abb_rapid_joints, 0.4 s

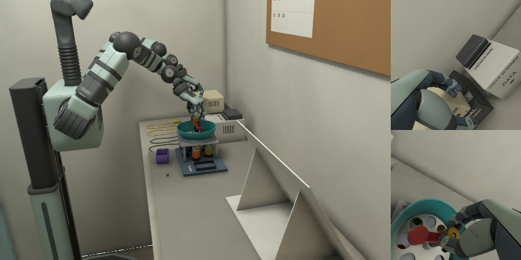R joints 141 -8 55 94 70 -18 34, 502 -21 188, 1 0 -100, 85 -53 1, 15, tips 17 26 103, 20 52 104, 6 57 105, -8 36 47. L joints 147 43 40 107 51 -3 -31, 541 260 196, 1 0 -100, -100 1 -1, 45, tips 12 -10 105, 20 -68 105, 6 -68 105, -9 -34 55. Torso joints 711. Base. Camera 288 -1310 620, 15 93 -35, 98 -18 -5
T_ROB_R: MoveAbsJ [141.4,-8.4,55.0,94.4,70.0,-18.4,33.5], vmax, fine, tool0;
T_ROB_R: g_MoveTo 15.4;
T_ROB_R: Set_thumb [17.2,26.3,103.5];
T_ROB_R: Set_index [19.8,51.6,104.4];
T_ROB_R: Set_middle [5.6,57.0,105.2];
T_ROB_R: Set_ring [-8.4,35.7,47.3];
T_ROB_L: MoveAbsJ [146.8,42.7,39.7,107.2,50.9,-3.4,-31.0], vmax, fine, tool0;
T_ROB_L: g_MoveTo 44.8;
T_ROB_L: Set_thumb [12.2,-10.5,104.8];
T_ROB_L: Set_index [19.8,-68.1,105.2];
T_ROB_L: Set_middle [5.8,-67.7,105.2];
T_ROB_L: Set_ring [-8.5,-33.8,55.1];
Set_torso [711.3];
Set_base [0.0,0.0,0.0];

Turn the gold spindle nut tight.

T_ROB_R: MoveAbsJ [143.2,4.2,54.1,106.5,55.2,-6.8,12.1], vmax, fine, tool0;
T_ROB_R: g_MoveTo 15.3;
T_ROB_R: Set_thumb [17.7,26.0,103.6];
T_ROB_R: Set_index [19.8,51.7,104.4];
T_ROB_R: Set_middle [5.2,57.2,105.4];
T_ROB_R: Set_ring [-8.4,35.7,47.2];
T_ROB_L: MoveAbsJ [146.7,42.5,39.8,107.2,50.9,-3.5,-30.9], vmax, fine, tool0;
T_ROB_L: g_MoveTo 45.1;
T_ROB_L: Set_thumb [12.3,-10.6,104.8];
T_ROB_L: Set_index [19.8,-67.7,105.3];
T_ROB_L: Set_middle [5.7,-67.7,105.1];
T_ROB_L: Set_ring [-8.5,-33.7,55.0];
Set_base [-0.1,0.0,0.0];
